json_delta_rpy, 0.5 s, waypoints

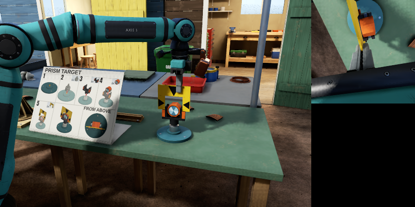R 457 -595 211, 0 0 -100, 100 -10 0, 3. Base. Camera -471 -686 484, 92 19 -34, 19 -98 -1

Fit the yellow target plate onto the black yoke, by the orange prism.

{"arm": {"position": {"x": 0.4, "y": 0.1, "z": -29.3}, "rotation": {"roll": -0.4, "pitch": -0.2, "yaw": 0.4}, "grip": 0.00}, "base": {"forward": 0.0, "left": -0.5, "turn_left": 0.0}}
